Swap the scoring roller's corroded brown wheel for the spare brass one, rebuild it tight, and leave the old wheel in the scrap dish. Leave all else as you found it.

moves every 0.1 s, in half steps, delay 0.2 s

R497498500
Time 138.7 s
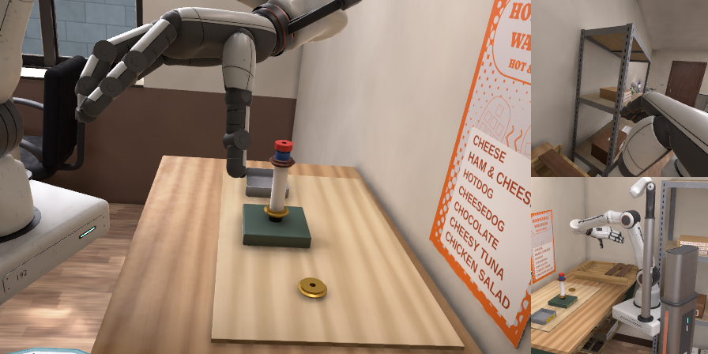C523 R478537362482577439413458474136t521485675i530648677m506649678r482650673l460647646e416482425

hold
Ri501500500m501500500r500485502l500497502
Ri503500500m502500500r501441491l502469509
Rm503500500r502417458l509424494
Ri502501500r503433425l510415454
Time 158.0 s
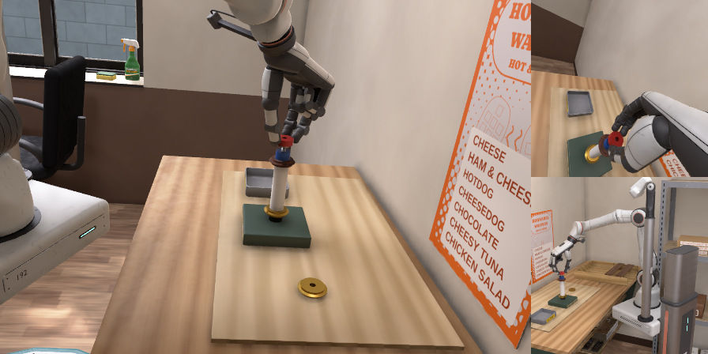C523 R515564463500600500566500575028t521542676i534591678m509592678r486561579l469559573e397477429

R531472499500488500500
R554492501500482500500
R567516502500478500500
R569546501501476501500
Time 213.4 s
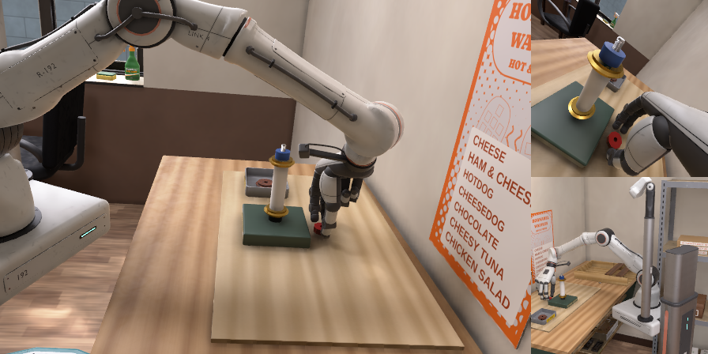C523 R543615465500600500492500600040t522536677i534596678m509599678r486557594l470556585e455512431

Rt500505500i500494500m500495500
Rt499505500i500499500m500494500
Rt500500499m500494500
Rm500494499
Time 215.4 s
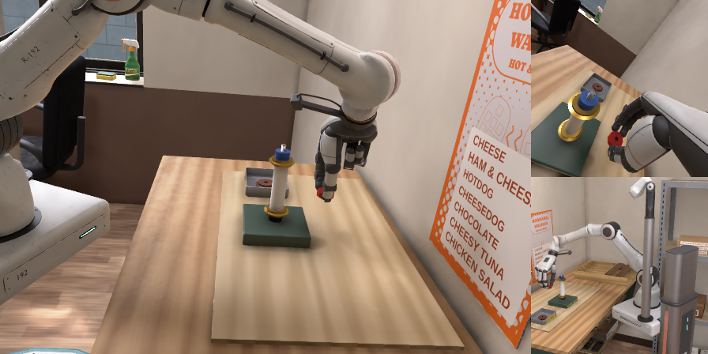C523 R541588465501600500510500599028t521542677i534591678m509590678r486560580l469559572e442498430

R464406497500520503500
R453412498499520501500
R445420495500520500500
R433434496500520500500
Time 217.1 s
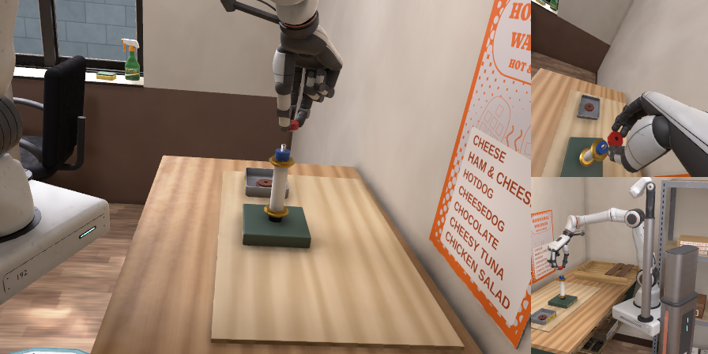C523 R518557464500600500541500591028t521542677i534592678m508590678r486560580l469559572e407479429

R486528492
R494518495
R499512499
R499508499
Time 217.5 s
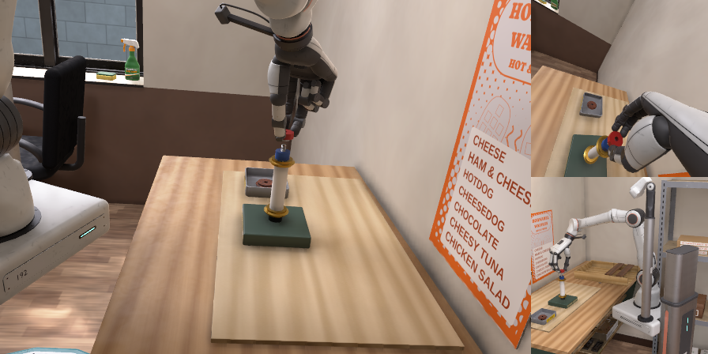C523 R516563463500600500541500591028t521542677i534592678m508590678r486560580l469559572e406479429

R497506500
R499506499
R497504497
hold
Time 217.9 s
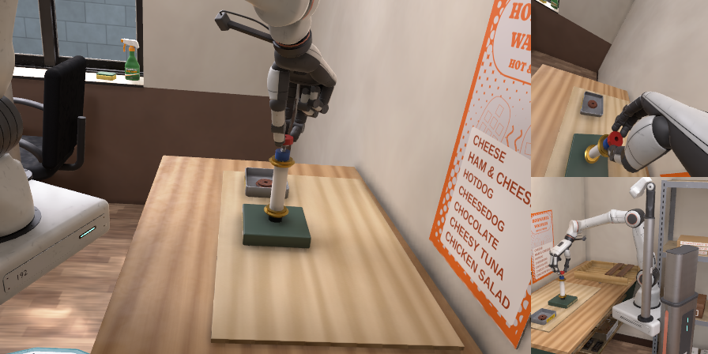C523 R516565463500600500541500591028t521542677i534592678m508590678r486560580l469559572e406479429

hold
R497502500
R497504500501506499500
R497504497500530500500
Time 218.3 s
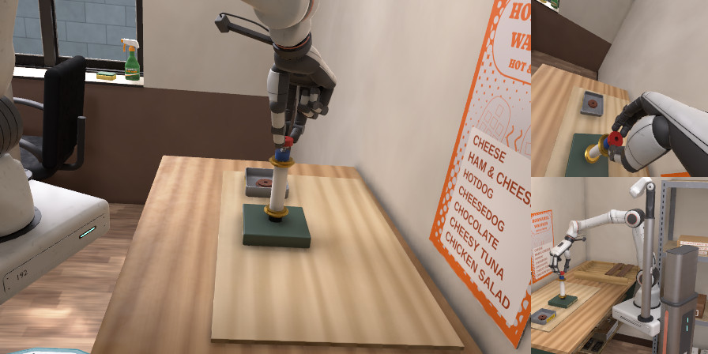C523 R516566463500600500541500591027t521542677i534592678m508590678r486560580l469559572e406479429

R496500499500556500500
R496500499499562499500
R496500499499556499500
R496500499499550499500
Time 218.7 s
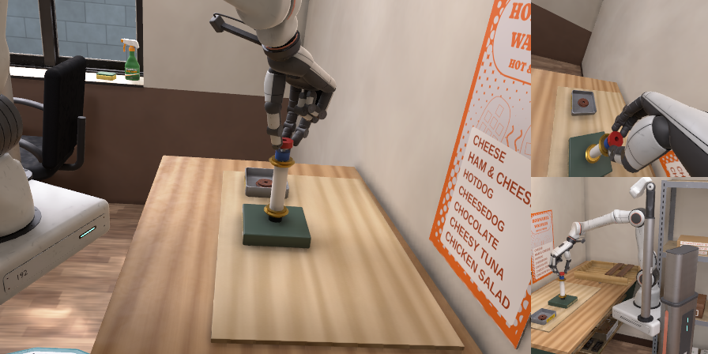C523 R516567463499600501569500572027t520542677i534591678m508590678r486560580l469559572e397477429

R496500499499546499500
R497500500497544500500
R497502500497544500500
R496502499499544499500
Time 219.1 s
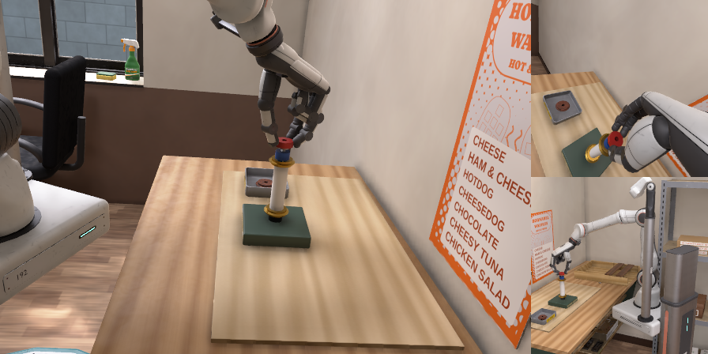C523 R516567463499600501590500543027t520542677i534591678m508590678r486560580l469559572e390476429

R496502499499544499500
R499502499497544500500t502515496i499490497r500501499
R499500499497542500500
R499502499497546500500
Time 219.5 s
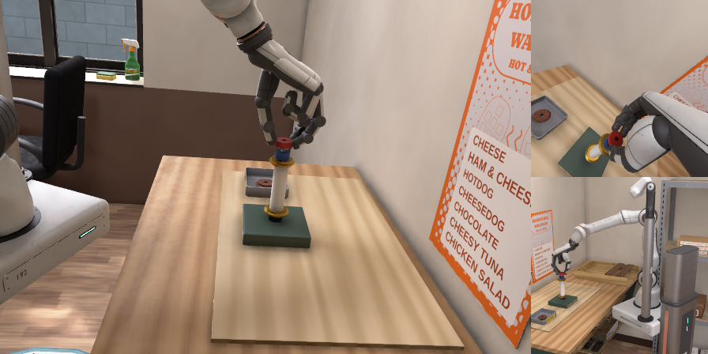C523 R516567464500600501599500511027t520542677i534591678m508590678r486561580l469559572e386476429

R499502499497552500500
R499500499497556500500
R499500499497556500500
R500500497497542500500
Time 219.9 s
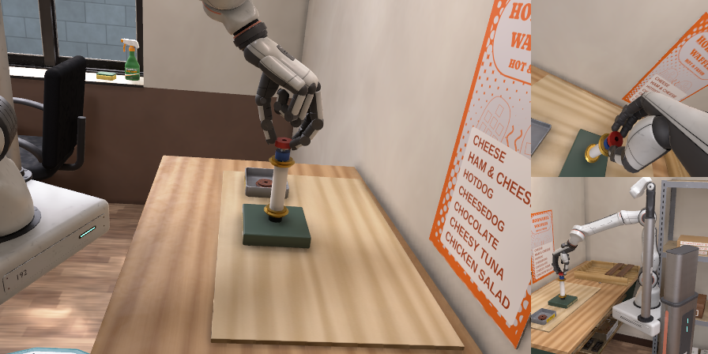C523 R516567464501600501596500473027t520542677i535591678m508590678r486561579l469559572e389476431

hold
R500498497499504501500
hold
Rt503515497m500495498
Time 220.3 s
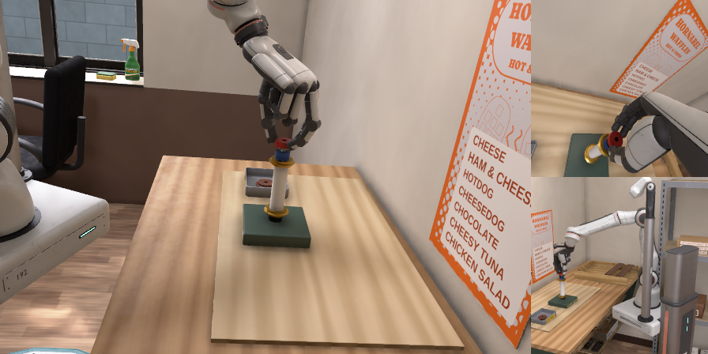C523 R516567464501600500589499455027t520541677i534590678m508590678r486561579l469559572e392477433

R500500497t502507499i499496499m500498499
Rt500500499i500501500m500501500
R501502496t500499500
Rt500499500i500502500m500502500
R503500497t500499500i500503500m500503500
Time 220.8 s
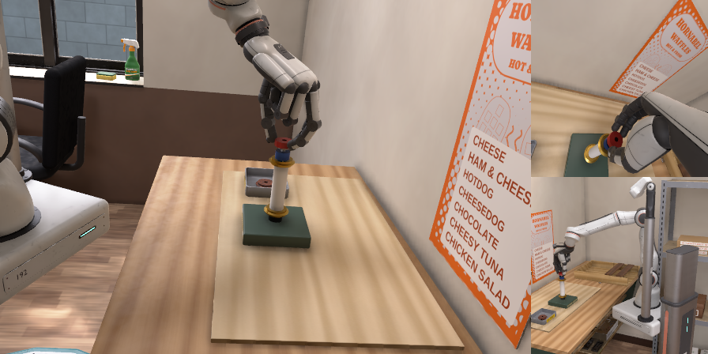C523 R516567464500600500589500455031t520539677i535591678m508590678r486561579l469559572e393477433

R504502496t500498500i500504500m500504500
R521502503500494500500t501496499i500505500m500506500r500499502l500499502
R543502518500486500500t502497499r500497509l501497508
R557502515501482499500i499502500r500498506l501498505
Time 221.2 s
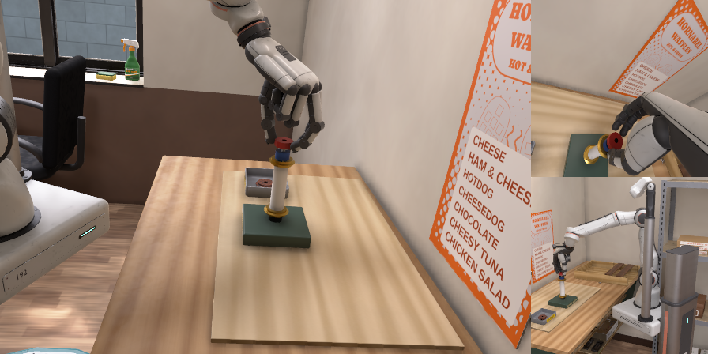C523 R518567464500600500590500457042t518532677i534596678m508595678r486561580l469559572e395477434

R559502492501480499500t504507499i499501500l501498508
R541500464501480499500t501511499r500497505l501499506
R515498446501480499500t496512499m501500500r500497505
R482498448500478497500t491508499r500498504
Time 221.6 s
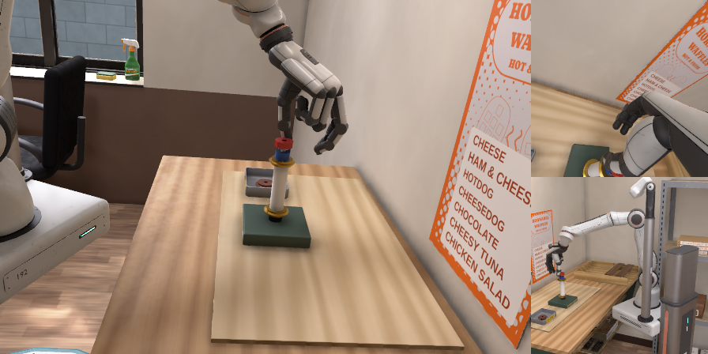C523 R529568464499600500595501470046t530531677i534598678m508598678r486558588l470556582e402478435

R453500465500478497500t489500500r500501502l500500501
R442500498501478499500t493496501r500501502
R446500529501480499500t496493501r500501502
R470500551500480500500t500492502
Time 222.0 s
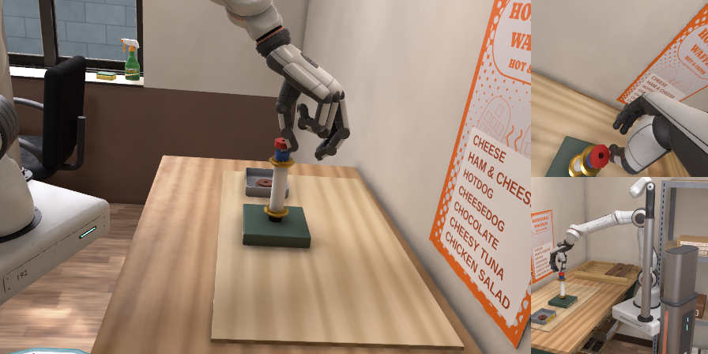C523 R523568457500600500599500485034t518543675i534598678m509598678r486556592l469556584e393477431

R497500562500480500500t505492502
R526498554501480501500t509497501
R550498535501480501500t511505500
R557498500501480499500t507511499
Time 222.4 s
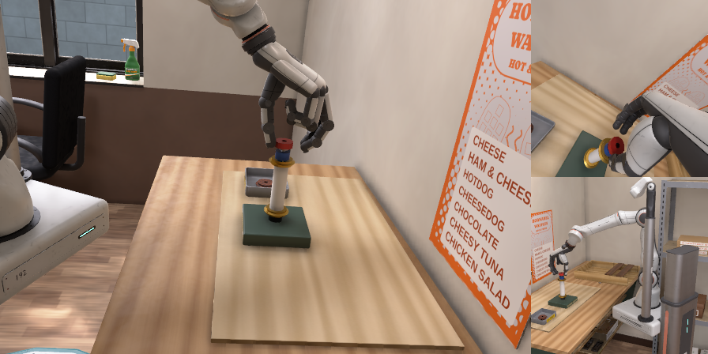C523 R521568468500600499600500501052t517524678i534598678m509598678r486557593l469556584e393477432

R547498470503480497500t501514498
R519498450503480497500t495511498
R488500442501478499500t491504499
R457500461501478499500t491497501
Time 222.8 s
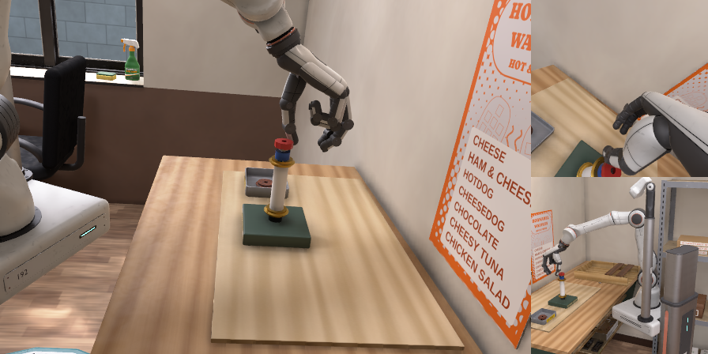C523 R530568465500600499599500515035t529541675i534598678m509598678r486557593l469556584e400478433

R440500491503480500500t493492502
R443500524501480501500t497490502
R458500548500480500500t502489502
R485500560500480500500t507493502
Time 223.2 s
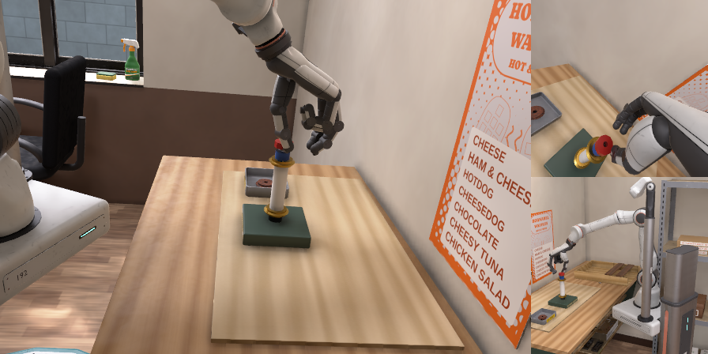C523 R521568461500600500595500531039t513538675i534598678m509598678r486557593l469556584e392477430

R517500559501480501500t510500501
R543500536501482501500t508506500
R556498508503480500500t504511499
R546498477503480500500t498513498
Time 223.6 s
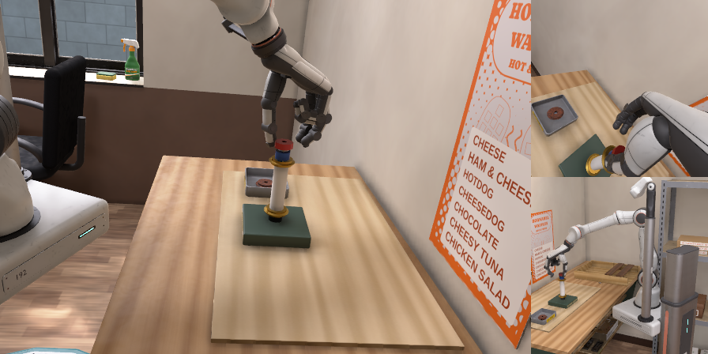C523 R522569473500600499590501545053t525524678i534598678m509598678r486557593l469556584e398477432

R526498451503478497500t492510498
R495498444503478497500t489502500
R461500453501478499500t490493501
R443502483500478500500t494489502
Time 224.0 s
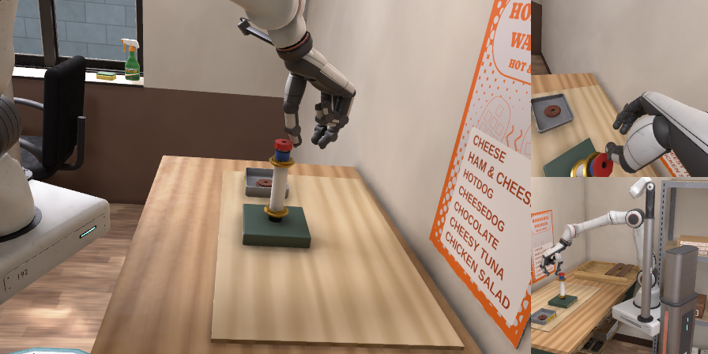C523 R528568466500600500582500557030t523546674i534598678m509598678r486557593l469556584e404479431

R437500515501480501500t499488502
R451500542501480501500t503491502
R477500560501480501500t507497501
R508500559500480503500t508502501
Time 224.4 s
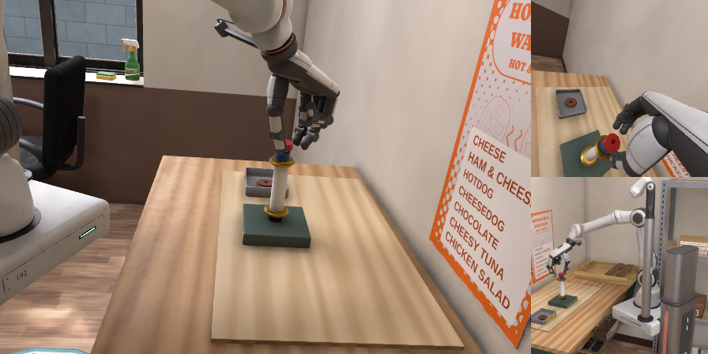C523 R517569466501600500572499570047t514529677i534598678m509598678r486557593l469556584e397477430

R537498542501480501500t507509500
R550498511503480500500t502512499
R550498478501480499500t496511498
R529498454501478499500t490507498
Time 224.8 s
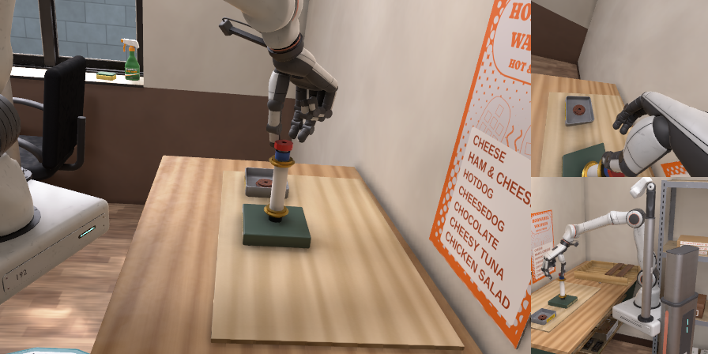C523 R522569476499600500561501579045t533531678i534598678m509598678r486557593l469556584e407479432

R499500439501478499500t488498500
R467502448501480499500t491491502
R441502470501480501500t496487503
R444498484501484501500t501488502
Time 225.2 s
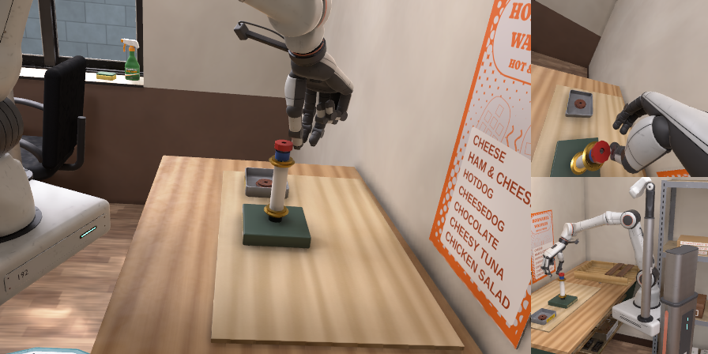C523 R524569466501600500548500588032t516544675i534598678m509598678r486557593l469556584e411481430

R467496489t505492501
R488494492t505497501
R497496494t504502500
hold
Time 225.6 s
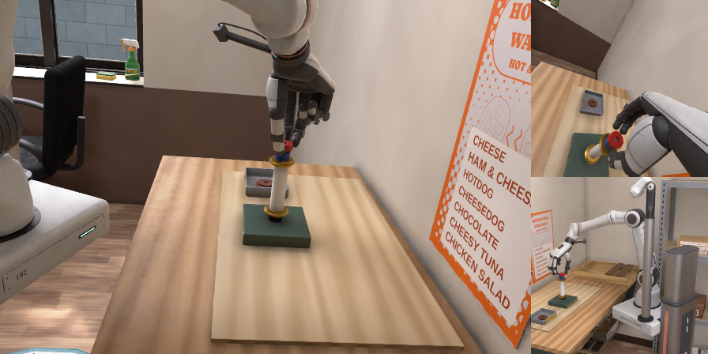C523 R516569463501600501541499591046t519531677i534598678m509598678r486557593l469556584e407479429

hold
hold
Rt500504500i500497500m500497500
Rt500505500i500495500m500495500
Rt500505500m500495500
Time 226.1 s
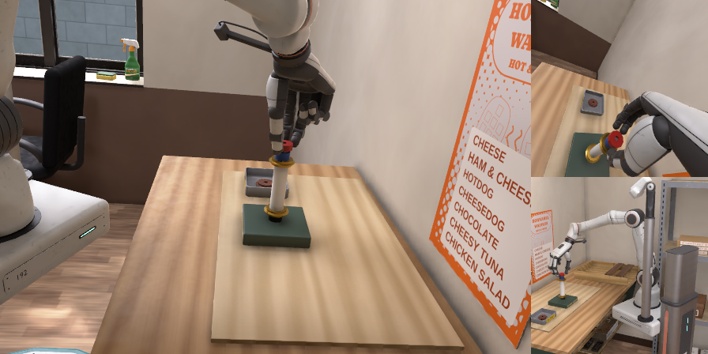C523 R516569463500600500541500591042t521534677i534598678m509598678r486557593l469556584e407479429

Rt500504500i500495500m500495500
Rt500504500i500495500m499500500
Rt500504500i500499500
Rt501508498i499496499m500495498r500500499l501500499
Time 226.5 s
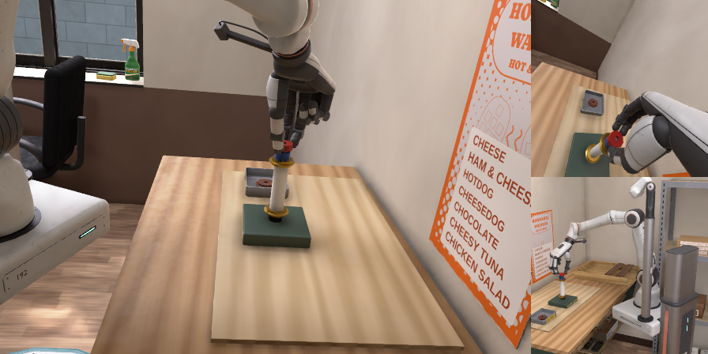C523 R516569463500600500541500591031t521540677i534592678m509593678r486557593l469556584e407479429

Rt502519494i499491497m500489496r500501496l501501496
Rt501516495m500490497r500500496
Rt501519494i498490497m499490496r500500496l501501496
R497498497t502523493i498488497m499489496r500500496l501501497
Rt502525492i498487496m500488495r500501496l501501497
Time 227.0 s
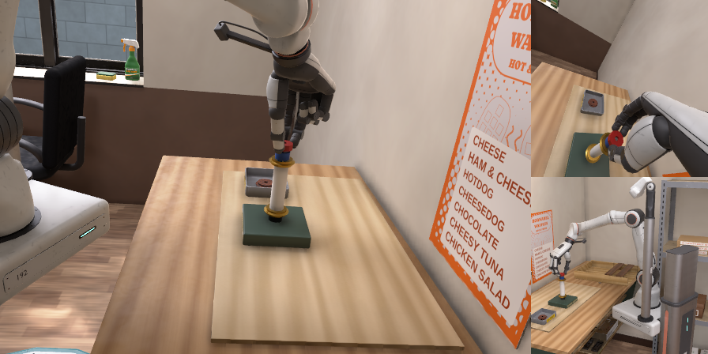C523 R516569463500600500541500591028t522542676i534591678m509591678r486557590l470557581e407479429

Rt503526492i498486496m500487495r500501496l500501497
R499498499500504500500t503527491m500486495r499501496l500500497
R499498499500518500500t503528491i498485496r499501496l500501497
R497498497499530499500t503529491r499501497l500501497
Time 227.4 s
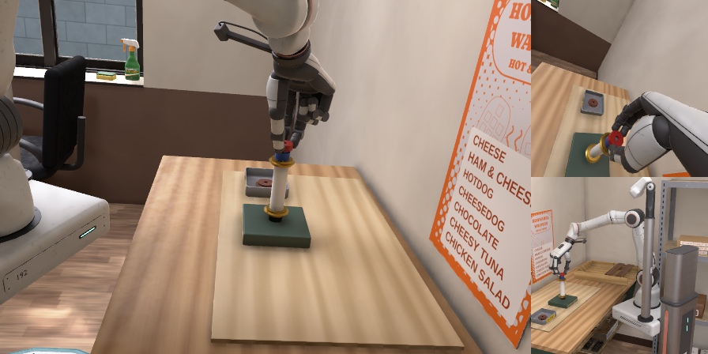C523 R516569463500600501542499591027t522543676i534591678m509591677r486558585l470558577e407479429

R497498497499534499500t503530490i497485495m499486494r500502497l500501497
R497498500500536500500t503533488i496483494m499484493
R499498499500536500500t504536487i496481494m499482493r500502499
R499498499499536499500i497482494r499502499
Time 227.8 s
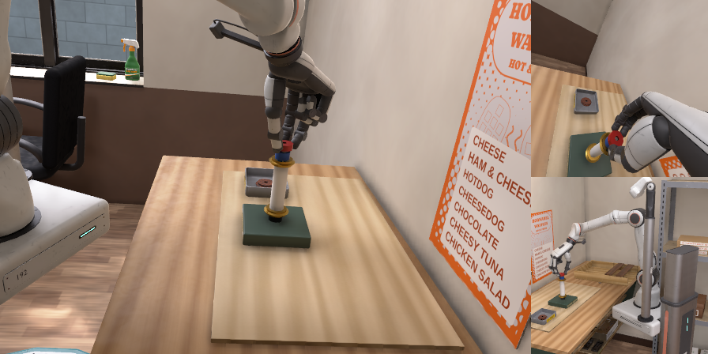C523 R516569463500600501561500579026t521543676i534591678m508591677r486559580l469559573e400478429

R499498499497536500500
R497500497497536500500
R498500496499538499500
R498500496499538499500t509536487
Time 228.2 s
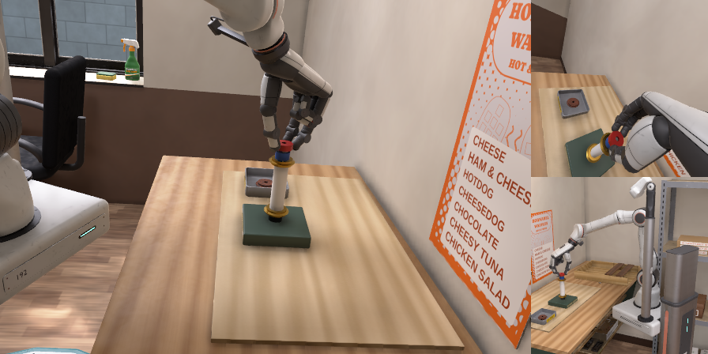C523 R516569463499600500580500560026t519543676i534590678m508590677r485561579l469559572e393477430

R498500496499536499500
R498500496497536500500
R498500496497538500500
R501500496497538500500
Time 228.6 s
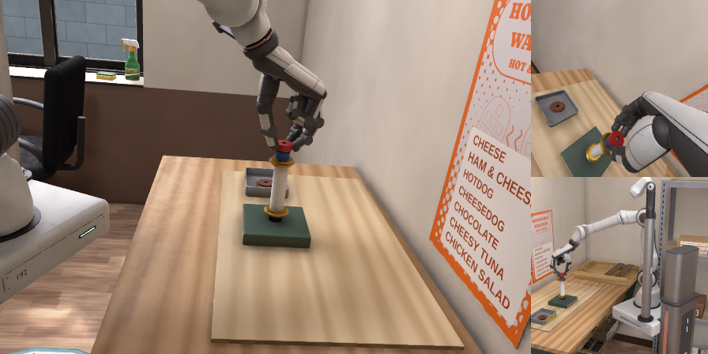C523 R516569464500600501593500536025t517544676i535590678m508591678r485561579l469559572e388476429

R500500494499538501500t513536487i496482494
R500500494499536501500
R500500494497528500500t517536487
R500500494497520500500
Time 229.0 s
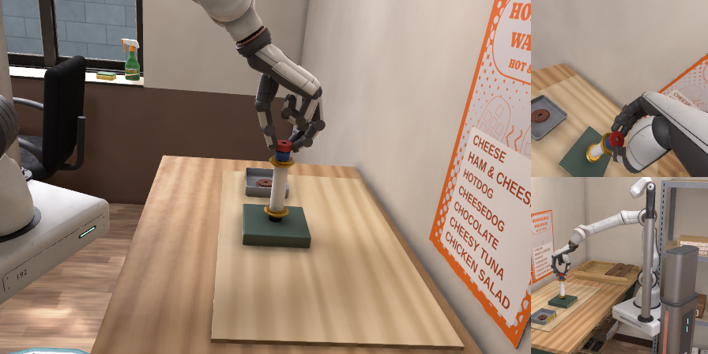C523 R516569464500600501600500509024t513544675i535589677m508590678r485561579l469559572e387476430

R499498499500500500500t519536486
hold
Rt521536486i495482494
hold
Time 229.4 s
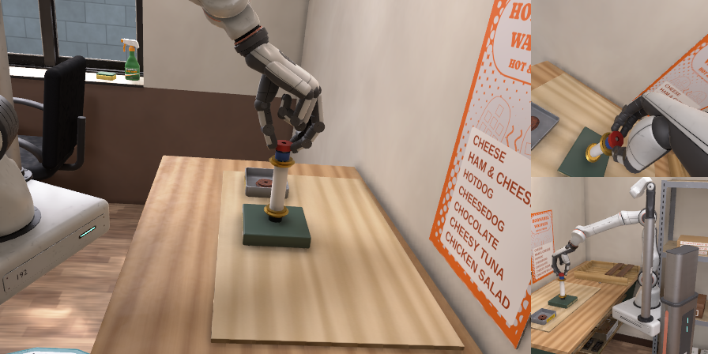C523 R516569464500600501600500504024t514544675i535589677m508590677r485561579l469559572e387476430

hold
Rt517533489i496483494m500484494
R499496499t509515497i498492498m500493498
Rt500499500i501500500m499500500
Ri500501500m500501500
Rt501499500i500502500m500502500
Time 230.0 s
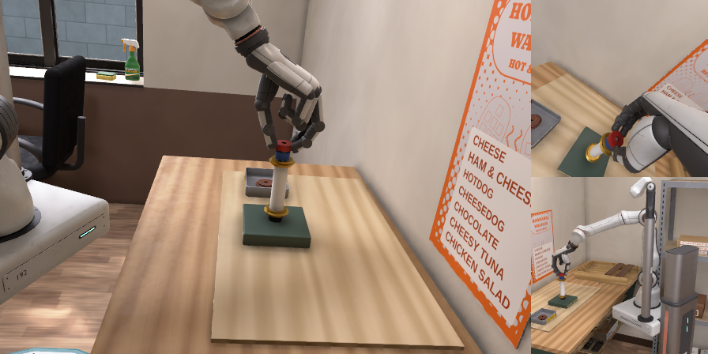C523 R516568464500600501600500504026t513543676i534590678m508591678r485561579l469559572e387476430

Rt502499500i499502500m500502500
Rt501497500i500504500m500503500
R499494499t505490500i500509500m500509500r500498506l501498505
R499476499t507484500i500514500m500514500r500498505l500498504
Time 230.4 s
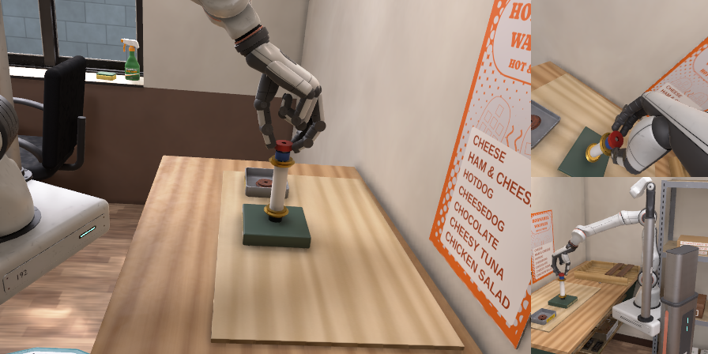C523 R516568464500600501600500503032t513540676i534593678m508594678r485561579l469559572e387476430

R497456497501500499500t506483501i499517500m501517500r500497509l501497508
R497440497504500487500t503484501i499517500m501517500r500500506l500499505
R496436496505500474500i500510500m500510500r500500505l501500504
R497430497506500467500t501495500r500500503l501500502
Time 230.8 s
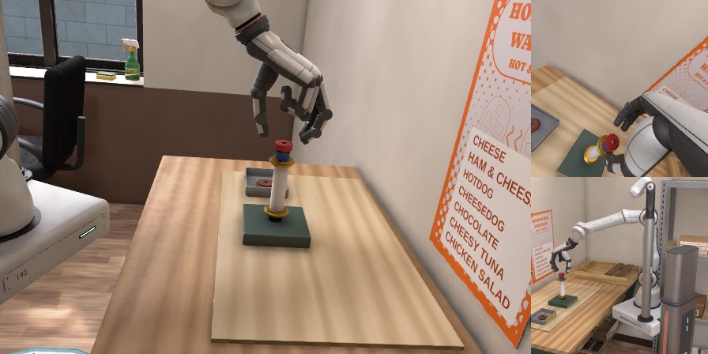C523 R516560464504600502600496503071t520521677i534613678m509613678r486558589l469556580e383476428

R501430499507500466500r500500503l501499503
R506432500506500467500r500499502l501500502
R510434498506500467500r500499502l501500502
R514438499507500469500
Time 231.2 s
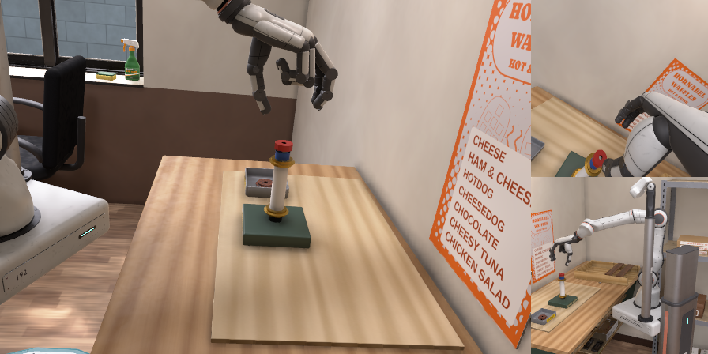C523 R518544464529595506596471502080t521516677i534617678m508617678r486558593l470556584e370477424

R516442501507500469500
R513456501506500476500
R508472500504500484500
R507486498
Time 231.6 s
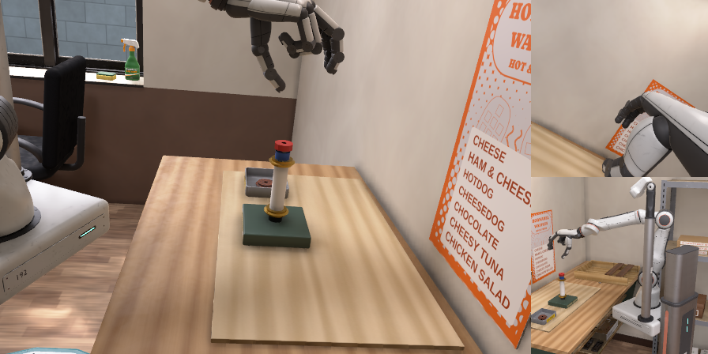C523 R522532465549586510587451500080t521516677i534617678m508618678r486557594l470556585e364478422

R501494499
hold
hold
hold
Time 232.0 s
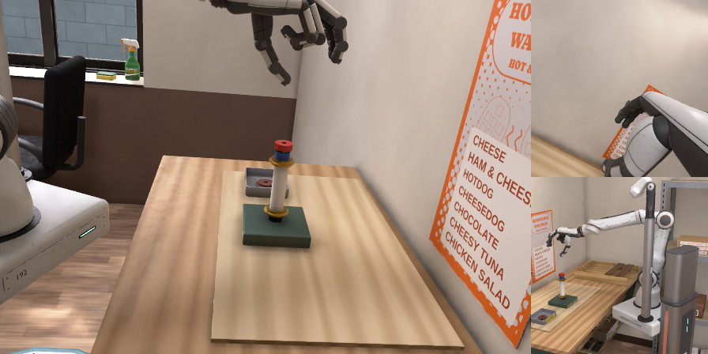C523 R523530465552585511585448500080t521516677i534617678m508618678r486557594l470556585e364478422

hold
hold
hold
hold
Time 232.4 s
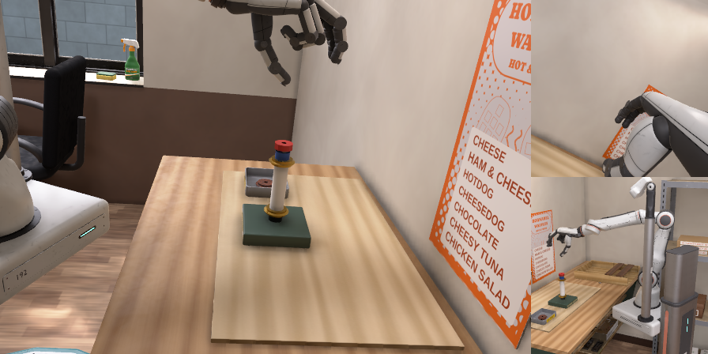C523 R523530465552585511585448500080t521516677i534617678m508618678r486557594l470556585e364478422

hold
hold
hold
hold
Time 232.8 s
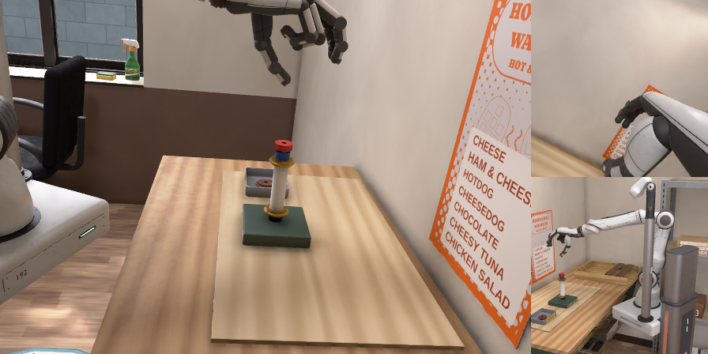C523 R523530465552585511585448500080t521516677i534617678m508618678r486557594l470556585e364478422

done
